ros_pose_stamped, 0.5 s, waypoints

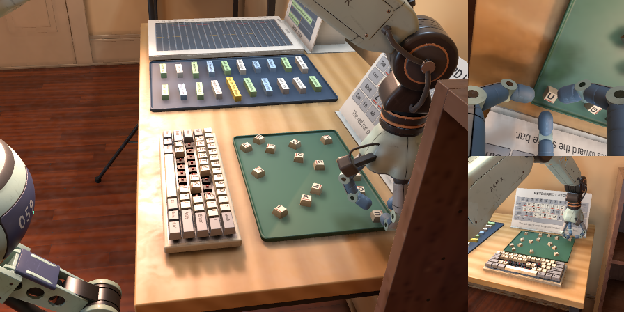R 601 -115 23, 0 0 -100, 7 100 0, 30, tips 0 -23 133, 20 12 133, -20 11 133. Base. Camera 325 -637 480, 8 83 -55, 100 -9 1
pose: {position: {x: 0.6005, y: -0.1149, z: 0.0232}, orientation: {x: 0.036, y: 0.999, z: 0.000, w: 0.000}}
gripper: {position: 0.0301}
thumb: {thumb_x: 0.0000, thumb_y: -0.0232, thumb_z: 0.1327}
index: {index_x: 0.0196, index_y: 0.0118, index_z: 0.1327}
middle: {middle_x: -0.0201, middle_y: 0.0112, middle_z: 0.1330}
base: {forward: 0.0000, left: 0.0000, turn_left: 0.000}

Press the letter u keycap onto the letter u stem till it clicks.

pose: {position: {x: 0.5999, y: -0.1143, z: 0.0120}, orientation: {x: 0.031, y: 1.000, z: 0.000, w: 0.001}}
gripper: {position: 0.0142}
thumb: {thumb_x: 0.0000, thumb_y: -0.0149, thumb_z: 0.1328}
index: {index_x: 0.0122, index_y: 0.0070, index_z: 0.1328}
middle: {middle_x: -0.0120, middle_y: 0.0070, middle_z: 0.1331}
base: {forward: 0.0000, left: -0.0001, turn_left: 0.000}
